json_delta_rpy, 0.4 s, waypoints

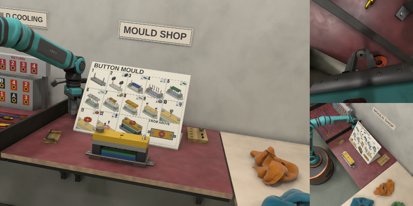R 775 97 36, 0 0 -100, 43 90 0, 27. Base. Camera -195 -816 444, 87 43 -24, 47 -88 11

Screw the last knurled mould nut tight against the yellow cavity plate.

{"arm": {"position": {"x": -10.1, "y": -1.0, "z": 111.0}, "rotation": {"roll": 0.0, "pitch": 0.0, "yaw": 6.1}, "grip": 0.00}, "base": {"forward": -0.1, "left": 0.1, "turn_left": 0.0}}
